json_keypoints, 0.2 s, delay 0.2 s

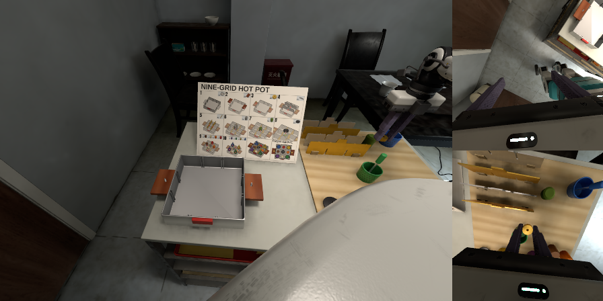R 228 -792 153, 1 0 -100, -63 -78 0, 27. L 301 322 497, 0 0 -100, 0 -100 0, 128. Base. Head -34 45. Camera 137 -46 576, 59 -40 -70, -57 -82 0
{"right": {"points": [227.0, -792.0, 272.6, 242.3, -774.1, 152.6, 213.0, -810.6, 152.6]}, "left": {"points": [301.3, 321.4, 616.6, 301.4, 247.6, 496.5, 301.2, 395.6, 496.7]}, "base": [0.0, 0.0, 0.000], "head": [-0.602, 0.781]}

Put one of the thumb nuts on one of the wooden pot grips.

{"right": {"points": [254.8, -734.3, 294.6, 262.1, -719.4, 174.6, 247.5, -749.2, 174.6]}, "left": {"points": [301.2, 321.8, 616.6, 301.4, 247.8, 496.6, 301.2, 395.8, 496.5]}, "head": [-0.600, 0.780]}
